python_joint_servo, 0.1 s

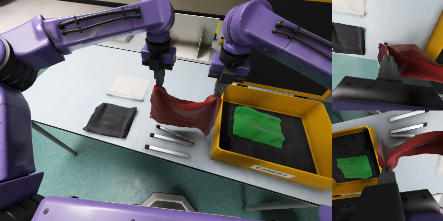R joints 106 40 95 103 -29 -128 -60, 466 -129 288, 0 0 -100, 17 98 0, 2. L joints 116 25 79 88 -30 -112 -93, 506 67 282, 0 0 -100, -18 -98 0, 2. Torso joints 678. Base. Head 6 54. Camera 123 7 644, 58 6 -81, 10 -100 0
right.servo_j([1.843, 0.702, 1.658, 1.793, -0.511, -2.226, -1.046])
right.gripper.move(0.002)
left.servo_j([2.027, 0.443, 1.380, 1.532, -0.519, -1.961, -1.625])
left.gripper.move(0.002)
torso.move(0.678)
base.move(0.000, 0.000, 0.000)
head.move(0.100, 0.950)

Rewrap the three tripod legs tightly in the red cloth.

right.servo_j([1.839, 0.695, 1.659, 1.772, -0.520, -2.229, -1.060])
right.gripper.move(0.000)
left.servo_j([2.021, 0.429, 1.381, 1.503, -0.521, -1.966, -1.636])
left.gripper.move(0.000)
head.move(0.100, 0.951)
